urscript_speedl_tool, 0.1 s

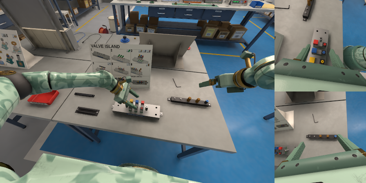R 360 359 325, -4 83 55, 100 1 6, 110. L -10 492 319, 69 72 -11, -18 1 -98, 64. Base. Camera 600, 0 78 62, 100 0 0

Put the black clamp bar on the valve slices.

speedl(in_tool([0.000, 0.000, 0.000, 0.00, 0.00, 0.00]), a=5) # right
rq_move(0) # right
speedl(in_tool([0.019, 0.004, -0.145, -0.41, -0.45, 0.90]), a=5) # left
rq_move(170) # left
set_base([0.000, 0.000, 0.00])
